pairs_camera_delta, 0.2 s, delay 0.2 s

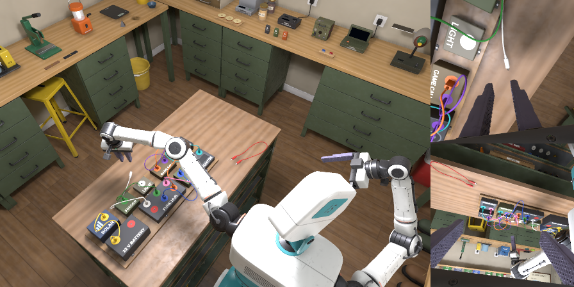R 407 112 1136, -73 13 67, -41 70 -58, 128. L -430 75 1434, 0 48 88, -100 -3 2, 28. Base. Camera 1325, 1 -63 -77

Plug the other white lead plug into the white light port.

R: position x=+0 y=+0 z=+0 | L: position x=-13 y=+32 z=+55 rotation rx=+17.4 ry=-3.1 rz=-2.7 | base forward=+0 left=+0 turn_left=+0.0
